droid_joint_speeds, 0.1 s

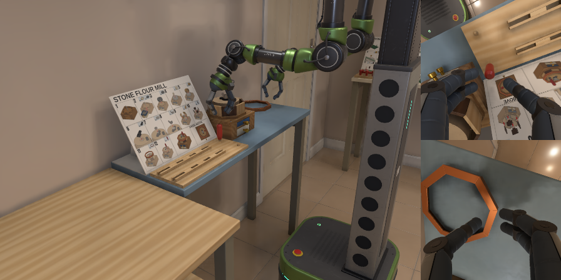R joints 11 -4 83 40 -41 125, 518 -243 890, 17 7 -98, -91 -37 -19, 26, tips 0 -22 146, 12 20 147, -12 21 147. L joints 9 -9 105 -32 -71 -123, 438 332 973, 2 -1 -100, 47 88 0, 36, tips 0 27 146, 12 -26 147, -12 -26 146. Torso joints 834. Base. Camera -341 1395 1387, 57 -73 -38, -79 -61 -3

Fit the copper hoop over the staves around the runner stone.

[0.02, 0.01, -0.06, 0.15, 0.04, -0.14, 0.80, 0.000, 0.000, 0.000, 0.000, 0.000, 0.000, 0.000, 0.000, 0.000, 0.37, 0.14, -0.19, 0.13, 0.08, -0.21, 0.72, 0.000, 0.000, 0.000, 0.000, 0.000, 0.000, 0.000, 0.000, 0.000, 0.000, 0.000, 0.000, 0.00]
